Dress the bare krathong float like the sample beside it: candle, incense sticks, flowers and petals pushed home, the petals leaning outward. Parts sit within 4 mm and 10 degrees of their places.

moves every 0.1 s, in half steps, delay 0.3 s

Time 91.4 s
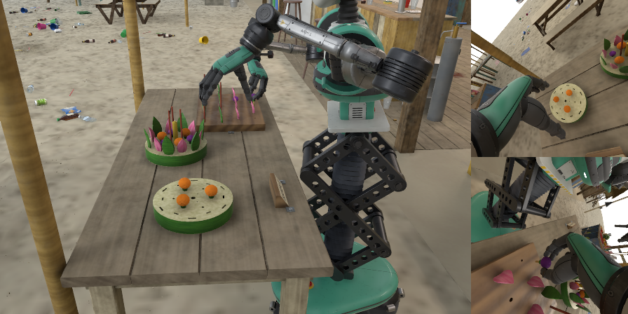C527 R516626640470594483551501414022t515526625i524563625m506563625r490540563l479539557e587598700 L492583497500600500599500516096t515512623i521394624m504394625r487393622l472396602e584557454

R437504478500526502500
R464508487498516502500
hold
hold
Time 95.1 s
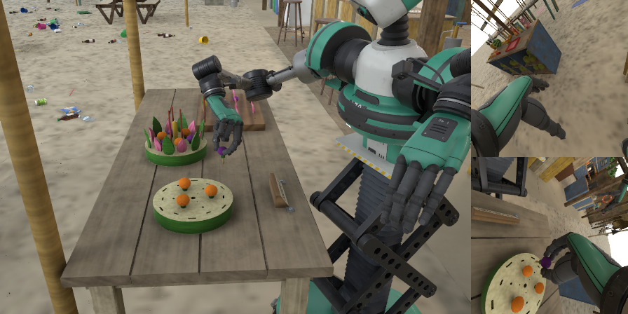C527 R489617490478594474576500435022t515526625i524563625m506563625r490540563l479539557e516601582 L563584375500600500573500569096t515512623i521394624m504394625r487393622l472396602e663557391

R485508475500510500500
R468520451500520500500
R454534432500528500500
R451546428498532502500
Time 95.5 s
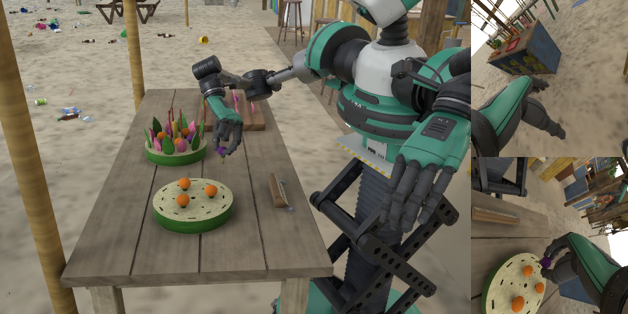C527 R489618490478594474576500435022t515526625i524563625m506563625r490540563l479539557e516601582 L563583375500600500573500569096t515512623i521394624m504394625r487393622l472396602e663557391

R458560438498528502500
R472564457500520502500
R485558477500512500500
R494544492
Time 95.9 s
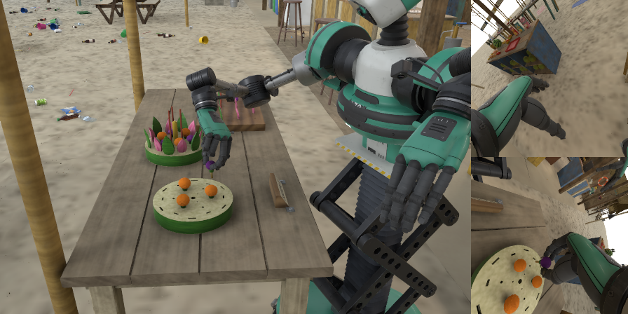C527 R480625478474594479563500422022t515526625i524563625m506563625r490540563l479539557e514605572 L562584375500600500573500569096t515512623i521394624m504394625r487393622l472396602e663557391

R498526500
R500508500
hold
hold
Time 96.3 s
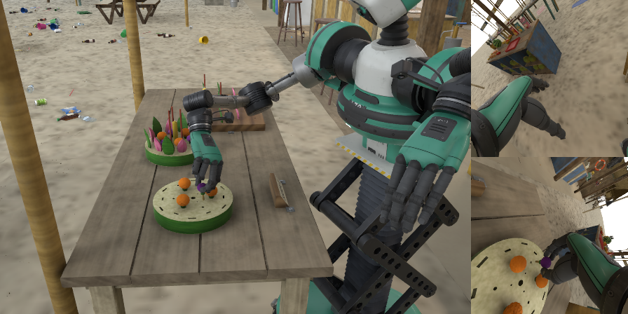C527 R476637472472594482555500416022t515526625i524563625m506563625r490540563l479539557e515609568 L563583375500600500573500569096t515512623i521394624m504394625r487393622l472396602e663557391

hold
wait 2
R502500496508500506500
R502500492514500511500
R502498492512500506500
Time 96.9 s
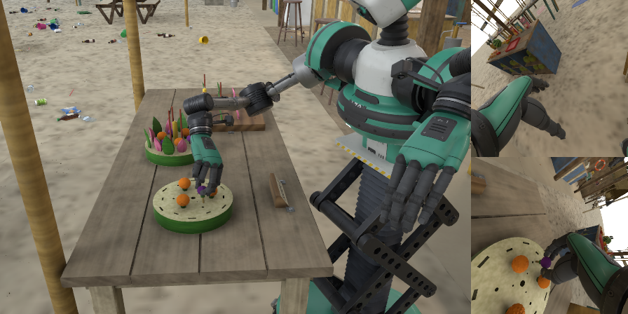C527 R476638472471594482555500416022t515526625i524563625m506563625r490540563l479539557e515609568 L563583375500600500573500569096t515512623i521394624m504394625r487393622l472396602e663557391

hold
hold
hold
hold
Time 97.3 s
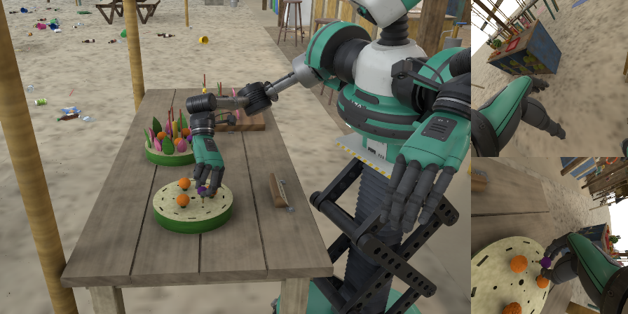C527 R476638471467594489555509417022t515526625i524563625m506563625r490540563l479539557e514608566 L563584375500600500573500569096t515512623i521394624m504394625r487393622l472396602e663557391

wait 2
R504504506
R506510510
R502510506
R500508498
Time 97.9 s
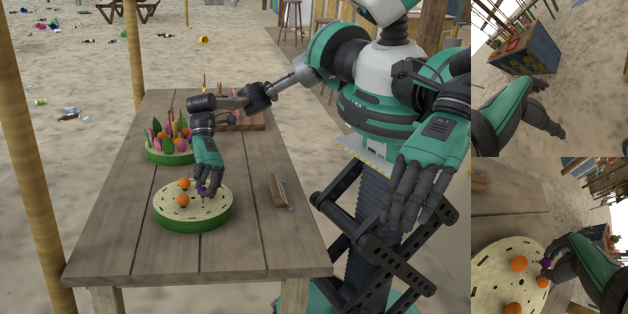C527 R476638471467594489555509417022t515526625i524563625m506563625r490540563l479539557e514608566 L563584375500600500573500569096t515512623i521394624m504394625r487393622l472396602e663557391

R498508494
R498508494
R496506496
R496506496
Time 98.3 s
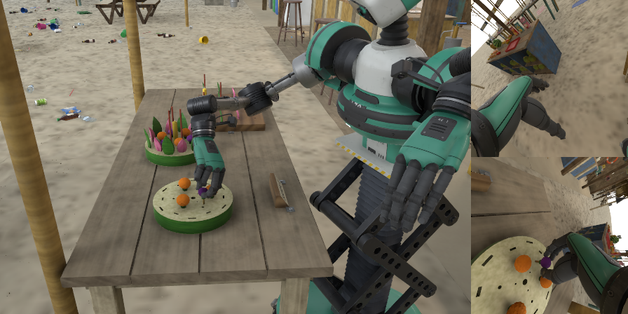C527 R477640472467594488555509417022t515526625i524563625m506563625r490540563l479539557e514609567 L563583375500600500573500569096t515512623i521394624m504394625r487393622l472396602e663557391

R498508498
R502512500
R502514502
R502514502
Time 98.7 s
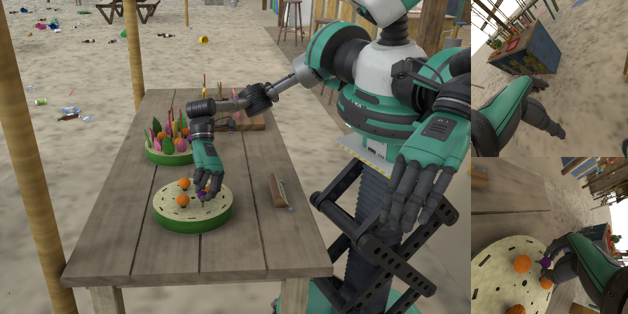C527 R476641471467594489555509417022t515526625i524563625m506563625r490540563l479539557e514609566 L563583375500600500573500569096t515512623i521394624m504394625r487393622l472396602e663557391

R500514502
R500512502
R500508502
hold
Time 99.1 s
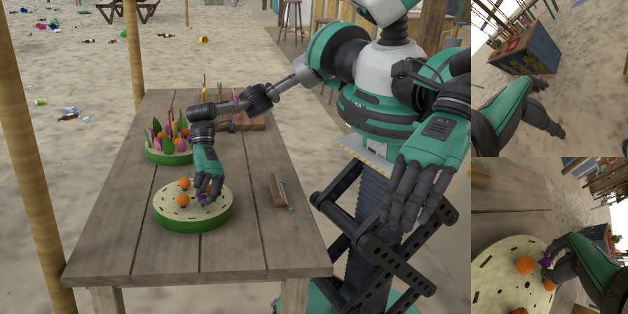C527 R476644471467594488555509417022t515526625i524563625m506563625r490540563l479539557e515610566 L563583375500600500573500569096t515512623i521394624m504394625r487393622l472396602e663557391

hold
R500500500
hold
hold
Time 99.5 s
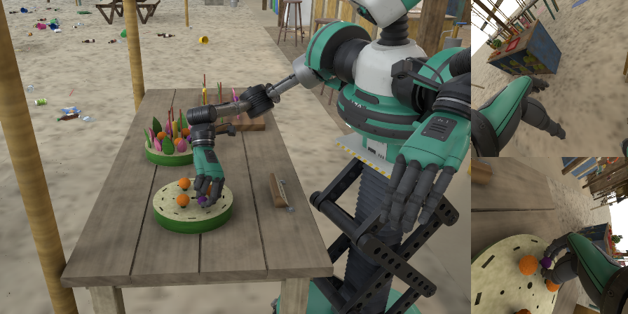C527 R476646471467594488555509417022t515526625i524563625m506563625r490540563l479539557e516611567 L563583375500600500573500569096t515512623i521394624m504394625r487393622l472396602e663557391

R500498500t501502500i500499500
Rt500501500i500500501
R500498500t500499500i500501500m500501500
R500498500t500498500i500502500m500502500
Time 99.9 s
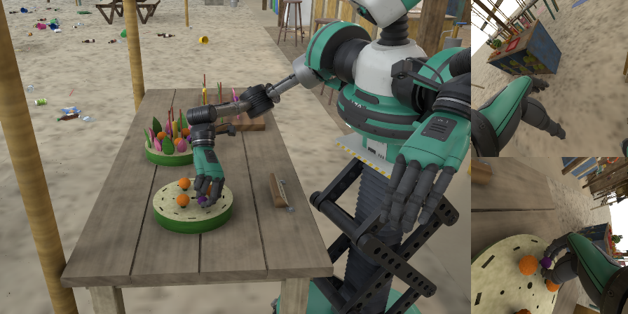C527 R476646471467594489555509417022t515526625i524563625m506563625r490540563l479539557e516611567 L563584375500600500573500569096t515512623i521394624m504394625r487393622l472396602e663557391

Rt500497500i500503499m500503500
Rt500497500i500503500m500503500
Rt500496500i500507500m500507501r500500501l500500501
Rt500498499r500500502l500500502
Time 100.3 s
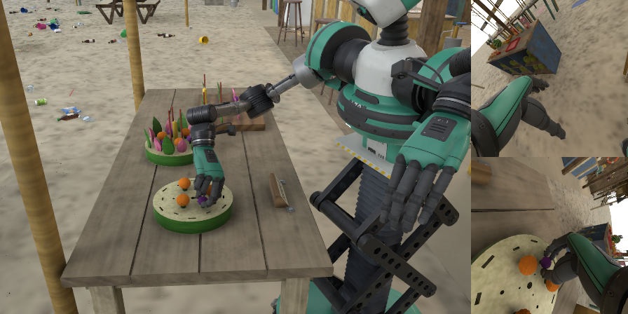C527 R476646471467594489555509417026t514524625i524565626m506564625r490540563l479539557e515611567 L563583375500600500573500569096t515512623i521394624m504394625r487393622l472396602e663557391

hold
R500496500t501501500m500502500r500500502
R500478500
R500458504
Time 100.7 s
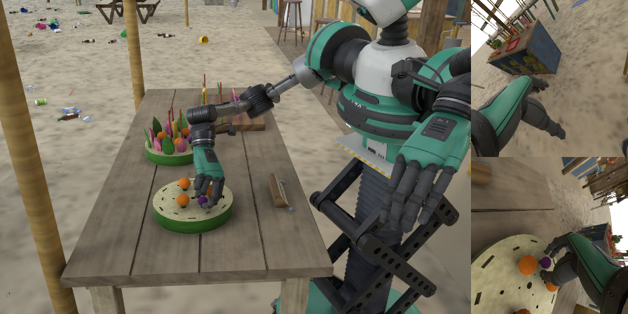C527 R476646471467594489555509417036t514521624i524571626m506571625r490540565l479539559e515611567 L563583375500600500573500569096t515512623i521394624m504394625r487393622l472396602e663557391

R497438514500506500500
R495426526498514500500
R490424544498524500500
R488432558498530500500
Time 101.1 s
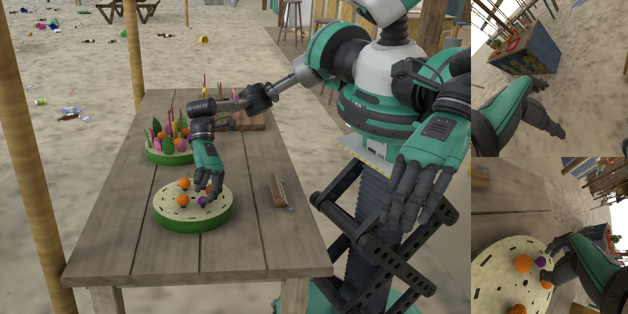C527 R476640472467594489554509417036t515521625i524572626m506572625r490540566l479539559e515609567 L563584375500600500573500569096t515512623i521394624m504394625r487393622l472396602e663557391

R488444564498534500500
R486456564498534498500t500498500i500502500m500502500
R486464564498534498500
R486468564498534500500
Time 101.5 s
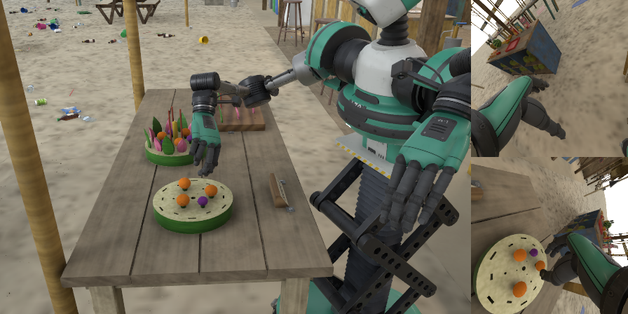C527 R474624482465594493538507408036t515521625i524572626m506572625r490540566l479539559e514604574 L563584375500600500573500569096t515512623i521394624m504394625r487393622l472396602e663557391

R488472560498532500500
R488476550498526500500
R493486530500516500500
hold
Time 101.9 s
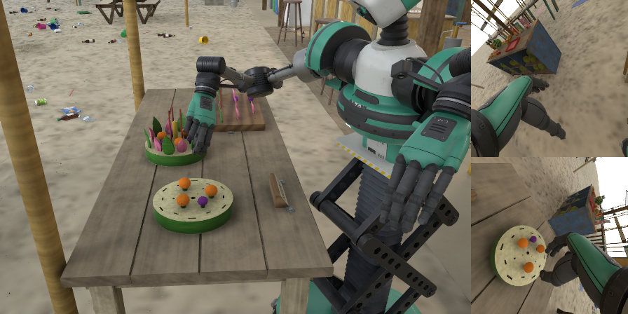C527 R471617496465594500514505401039t515520625i524574626m506574625r490540566l479539559e518600586 L563584375500600500573500569096t515512623i521394624m504394625r487393622l472396602e663557391

hold
hold
B500498498
B500492491
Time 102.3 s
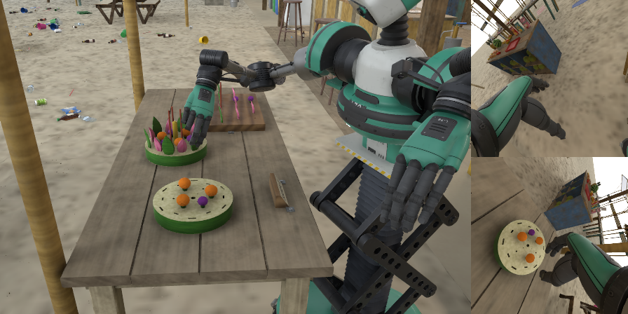C527 R470614501465594503504505400039t515520625i524574626m506574625r490540566l479539559e520597591 L563583375500600500573500569096t515512623i521394624m504394625r487393622l472396602e663557391

B499482481
B498473471
B498464462
B498457454
